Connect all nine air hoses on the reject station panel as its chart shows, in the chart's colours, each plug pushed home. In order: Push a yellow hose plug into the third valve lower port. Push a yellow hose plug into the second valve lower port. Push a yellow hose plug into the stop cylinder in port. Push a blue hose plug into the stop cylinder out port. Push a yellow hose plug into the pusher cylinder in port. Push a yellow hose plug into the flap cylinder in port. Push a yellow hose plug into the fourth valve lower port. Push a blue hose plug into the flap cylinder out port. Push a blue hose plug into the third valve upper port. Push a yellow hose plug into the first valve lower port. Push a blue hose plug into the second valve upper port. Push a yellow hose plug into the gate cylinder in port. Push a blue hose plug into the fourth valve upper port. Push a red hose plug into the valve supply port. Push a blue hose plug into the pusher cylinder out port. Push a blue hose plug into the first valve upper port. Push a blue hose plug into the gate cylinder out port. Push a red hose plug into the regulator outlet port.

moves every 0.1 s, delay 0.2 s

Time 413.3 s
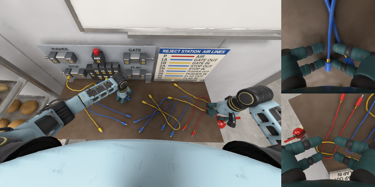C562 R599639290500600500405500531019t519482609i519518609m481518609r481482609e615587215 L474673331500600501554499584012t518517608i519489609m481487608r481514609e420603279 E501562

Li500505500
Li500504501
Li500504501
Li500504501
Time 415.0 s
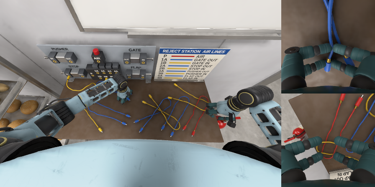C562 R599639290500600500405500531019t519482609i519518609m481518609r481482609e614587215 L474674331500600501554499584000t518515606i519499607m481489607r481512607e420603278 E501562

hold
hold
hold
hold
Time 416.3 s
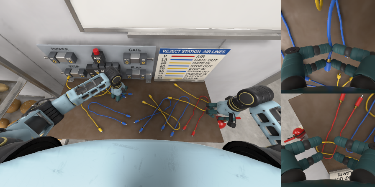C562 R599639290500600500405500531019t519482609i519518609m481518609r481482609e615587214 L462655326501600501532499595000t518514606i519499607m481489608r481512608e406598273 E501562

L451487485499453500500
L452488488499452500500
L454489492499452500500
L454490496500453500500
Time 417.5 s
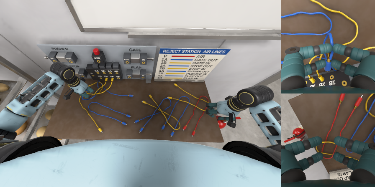C562 R599638290500600500405500531019t519482609i519518609m481518609r481482609e615587215 L415646326501600502404501527000t518514606i519499607m481489608r481512608e388590255 E501562

L472517543501479501500
L481516536
L488512527501497502500
L494507516
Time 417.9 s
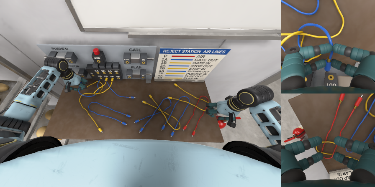C562 R599638290500600500405500531019t519482609i519518609m481518609r481482609e615587215 L403651341501600501401501489000t518514606i519500607m481489608r481512608e395593265 E501562

hold
hold
hold
hold
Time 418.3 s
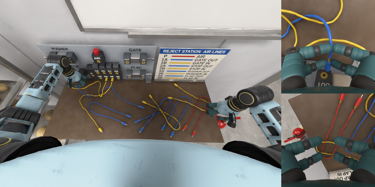C562 R599638290500600500405500531019t519482609i519518609m481518609r481482609e615587214 L401653346500600502401500488000t518514606i519500607m481489608r481512608e398593269 E501562

L502499504501501500500
L504499508501502500500
L504499509
L502500508500502500500
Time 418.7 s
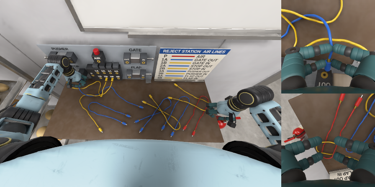C562 R599638290500600500405500531019t519482609i519518609m481518609r481482609e615587215 L401653348500600503401500489000t518514606i519500607m481489608r481512608e398593270 E501562

L501500507
L500500507
L500500507
L501500507
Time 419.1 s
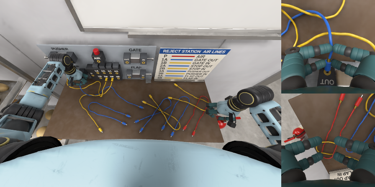C562 R599638290500600500405500531019t519482609i519518609m481518609r481482609e615587214 L402654350500600502400500491000t518514606i519500607m481489608r481512608e400593273 E501562

L501500508
L501501510
L500501511
L500501512
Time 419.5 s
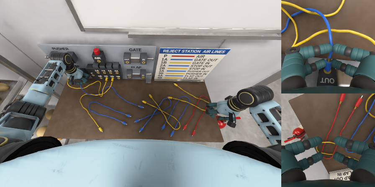C562 R599638290500600500405500531019t519482609i519518609m481518609r481482609e615587216 L402654353500600503400500491000t518514606i519500607m481489608r481512608e402592276 E501562

hold
hold
L501501508
hold
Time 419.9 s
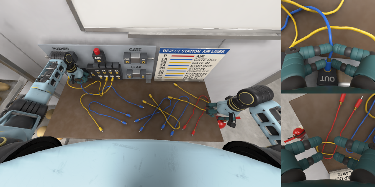C561 R599638290500600501405500531019t519482609i519518609m481518609r481482609e615587216 L402654355500600503400500491000t518514606i519500607m481489608r481512608e402592278 E501562

hold
L501501505
L501501502
L501501500
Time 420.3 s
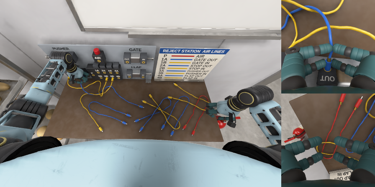C561 R599638290500600501405500531019t519482609i519518609m481518609r481482609e615587217 L402654355499600503400500491000t518514606i519500607m481489608r481512608e402592278 E501562

L501501499
L501500499
hold
Lt500493496i500508492m500512491r500487490
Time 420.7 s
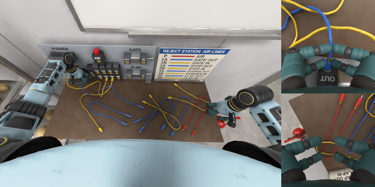C562 R599638290500600500405500531019t519482609i519518609m481518609r481482609e615587215 L402654353500600503400500491000t518514606i519500607m481490608r481512608e401592275 E501562

Lt500499500i500494499m500502498r500497497
Lt500504502i500484502m500494501r500505501
L501501499t500505503i500482502m500492501r500505501
Lt500505503i500484502m500492501r500505501
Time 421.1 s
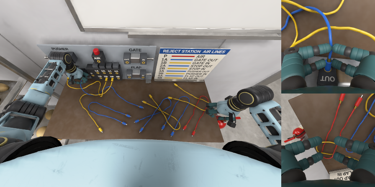C562 R599638290500600500405500531019t519482609i519518609m481518609r481482609e615587215 L402654353500600503400500491008t518515607i519491608m481487608r481515608e401592275 E501562

Li500493501m500495501r500504501
Lt500501500i500499500m500499500r500502500
Lt500499500r500500501
Lm500501500r500499500
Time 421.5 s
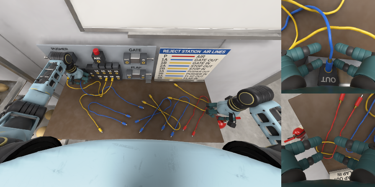C562 R599638289500600500405500531019t519482609i519518609m481518609r481482609e615587214 L402654352500600503400500491022t518519610i519481609m481481609r481519609e401592274 E501562

hold
hold
L500490496
L500480490
L502470477
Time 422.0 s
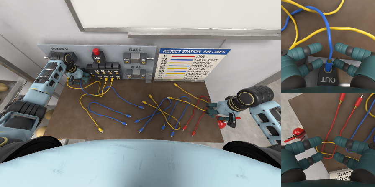C562 R599638289500600500405500531019t519482609i519518609m481518609r481482609e615587214 L402652352500600502400500491020t518518609i519482609m481482609r481518609e401592274 E501562

L504468463500501500500
L507473448500511500500
L511482438499522499500
L516491434498535499500
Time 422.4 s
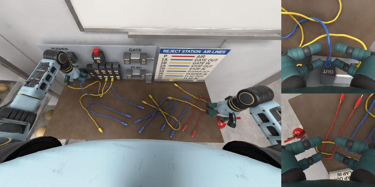C562 R599638289500600500405500531019t519482609i519518609m481518609r481482609e615587214 L403643342499600504400499493019t518518609i519482609m481482609r481518609e393591264 E501562

L521497436498543499500
L525501442498548500500e477470464
L528504448498549500500
L530506453497549500500
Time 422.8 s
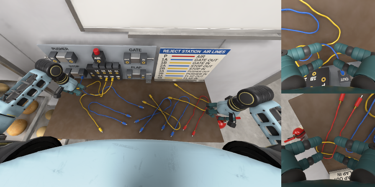C562 R599638290500600500405500531019t519482609i519518609m481518609r481482609e615587215 L409641321500600504408498538019t518518609i519482609m481482609r481518609e382581248 E501562

L532507457497549499500
L534507460498549499500
L535508462499550499500
L535509462499550500500
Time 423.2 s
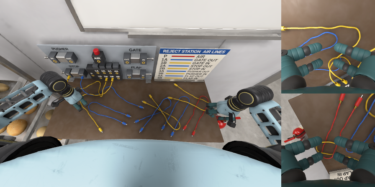C562 R599639290500600500405500531019t519482609i519518609m481518609r481482609e615587215 L422644304501600501450499587019t518518609i519482609m481482609r481518609e378573243 E501562

L535512461499549500500
L535516458499548500500
L535522456500547500500
L531528456500543500500
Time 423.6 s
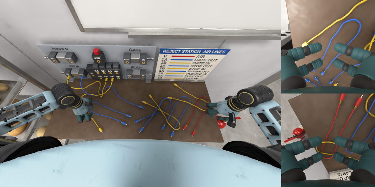C562 R599639290500600500405500531019t519482609i519518609m481518609r481482609e615587215 L434649291500600500507500600019t518518609i519482609m481482609r481518609e378573242 E501562

L526532459500537500500
L519529467500525500500
L512523476500514499500
L506514486
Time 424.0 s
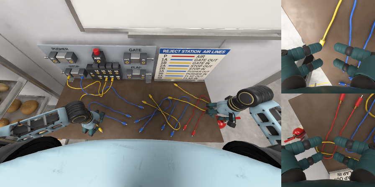C562 R599639290500600500405500531019t519482609i519518609m481518609r481482609e615587215 L442658279500600500545500589019t518518609i519482609m481482609r481518609e380580239 E501562

hold
hold
L500500499
hold
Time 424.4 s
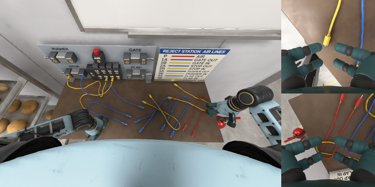C562 R599639290500600500405500531019t519482609i519518609m481518609r481482609e615587215 L443662275501600500549500587019t518518609i519482609m481482609r481518609e381581238 E501562

L498501500500501500500
L492505505500507500500
L485511510500514501500
L481520513500520501500e500500503
L481526512500522501500e502505501
L487529508500517500500
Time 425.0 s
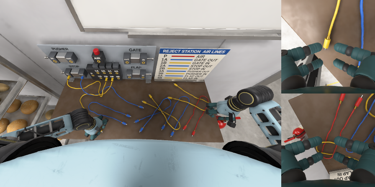C562 R599639290500600500405500531019t519482609i519518609m481518609r481482609e615587215 L439665278500600500560500580019t518518609i519482609m481482609r481518609e381581239 E501562

L493526504t500495500i500505500m500505500r500495500
L498517501
Lt500495500i500505500m500505500r500495500
L499505498t500496501i500504501m500504501r500496501
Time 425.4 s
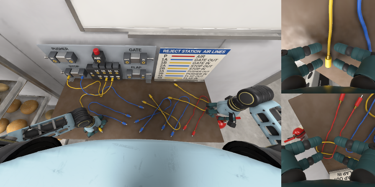C562 R599638290500600500405500531019t519482609i519518609m481518609r481482609e615587215 L436673280500600500571500570015t518515609i519484609m481484609r481516609e383584239 E501562

Lt500496501i500504501m500499501r500501501
Lt500496501i500504501
Lt500496501i500504501
Lt500496501i500504501
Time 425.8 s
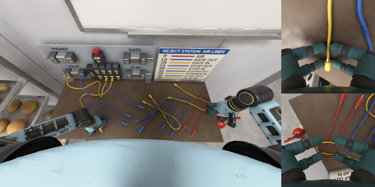C562 R599639290500600500405500531019t519482609i519518609m481518609r481482609e615587215 L436673281500600500571500570003t518509608i519490608m481487608r481513608e382584239 E501562

Lt500501501i500502501
Lt500496497i500507495m500507496r500493496
Lt500492493i500513489m500514490r500486490
Lt500488490i500517484m500519485r500481485
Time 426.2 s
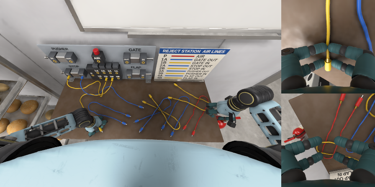C562 R599639290500600500405500531019t519482609i519518609m481518609r481482609e615587215 L436673281499600500571500570000t518507608i519491609m481486608r481514608e382584239 E501562

Lm500517486r500483486
Li500516487m500516487r500484487
Lt500490492
hold
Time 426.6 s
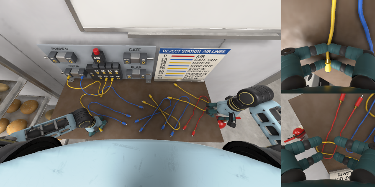C562 R599638290500600500405500531019t519482609i519518609m481518609r481482609e615587215 L436674281500600500571500570000t518506607i519493607m481489607r481512606e382584239 E501562

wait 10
L499501498
L499493498
L498481499500498500500
L494463504500490500500
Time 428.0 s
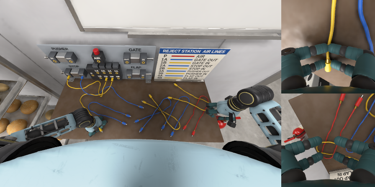C562 R599638290500600500405500531019t519482609i519518609m481518609r481482609e615587215 L436674280500600500571500570000t518506607i519493607m481489607r481512607e382584239 E501562

L488449510500480500500
L477444521499468500500
L466447530499459500500
L460454536499453500500
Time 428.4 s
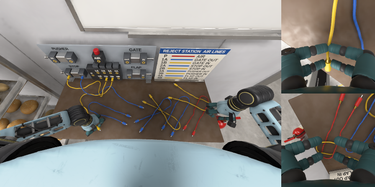C562 R599638290500600500405500531019t519482609i519518609m481518609r481482609e615587215 L434661282500600500561500579000t518506607i519494607m481489607r481512607e377571242 E501562

L457459538500450500500
L458463538500449500500
L459466536501450500500
L461467535501450500500
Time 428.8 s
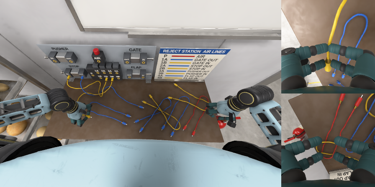C562 R599638290500600500405500531019t519482609i519518609m481518609r481482609e615587215 L418644296500600499502501600000t518506607i519494607m481489607r481512607e375549248 E501562

L460468534501450500500
L460468535500450500500
L459468535500450500500
L459467538501451500500
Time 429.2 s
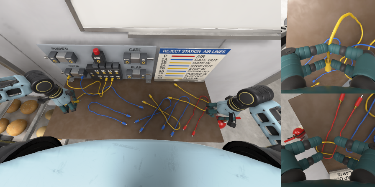C562 R599638290500600500405500531019t519482609i519518609m481518609r481482609e615587215 L406634307501600500451500587000t518506607i519494607m481489607r481512607e375540248 E501562

L458467540501452500500
L459473541501457501500e503582505
L462481540500462501500e512589519
L468488542500468501500
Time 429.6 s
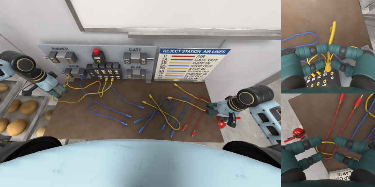C562 R599638290500600500405500531019t519482609i519518609m481518609r481482609e615587215 L390621323501600501408500540000t518506607i519494607m481489607r481512607e375554248 E501562

L474494548500476501500
L479499551500483502500
L485503545r500483487
L490504534
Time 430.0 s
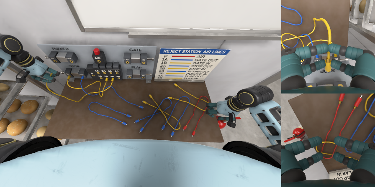C562 R600638290500600500405500531019t519482609i519518609m481518609r481482609e616587215 L380619338502600501400502508000t518506607i519494607m481489606r481512607e383574262 E501562

L494502519
Lr500483486
hold
Lm500516487r500483485
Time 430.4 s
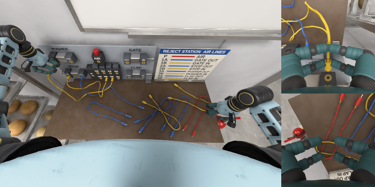C562 R599639289500600500405500531019t519482609i519518609m481518609r481482609e615587214 L377620347501600501400501504000t518506607i519494607m481489606r481512608e388575271 E501562

L500500499501500501500
hold
hold
L501499499
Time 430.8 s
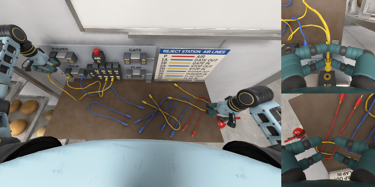C562 R599639290500600500405500531019t519482609i519518609m481518609r481482609e615587215 L377620347500600502400500505000t518506607i519494607m481489606r481512608e388576271 E501562

L501498500
L502497503500499500500
L503495506499499500500
L503496508
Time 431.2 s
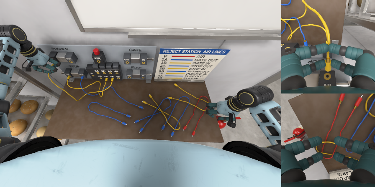C562 R599639290500600500405500531019t519482609i519518609m481518609r481482609e615587215 L377619348500600502400500504000t518506607i519494607m481489606r481512608e388576272 E501562

L502497508
L501499507
L500500506
L501500506
